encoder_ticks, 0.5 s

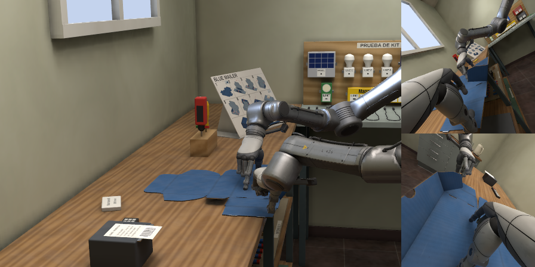R joints 46 22 -39 87 63 -71 -23, 668 -10 15, -1 2 -100, 28 96 2, 72, tips 9 -11 132, 17 107 136, 6 47 81, -11 44 71. L joints 28 63 -38 105 112 -38 -53, 595 234 33, 16 -40 -90, -34 83 -44, 24, tips 15 -23 123, 17 -79 124, 7 -47 80, -11 -43 71. Torso joints 720. Base. Camera 423 1776 566, 22 -95 -21, -98 -22 -3
2573,2300,1601,3042,2762,1237,1785,72,9,-11,132,17,107,136,6,47,81,-11,44,71,2371,2764,1613,3247,3323,1621,1441,24,15,-23,123,17,-79,124,7,-47,80,-11,-43,71,720,0,0,2048

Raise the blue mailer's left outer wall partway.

2566,2295,1594,3025,2769,1243,1767,56,10,-5,133,21,98,138,6,47,80,-10,44,72,2334,2779,1635,3233,3337,1619,1414,24,15,-24,122,17,-79,123,7,-47,80,-11,-43,71,719,0,0,2048
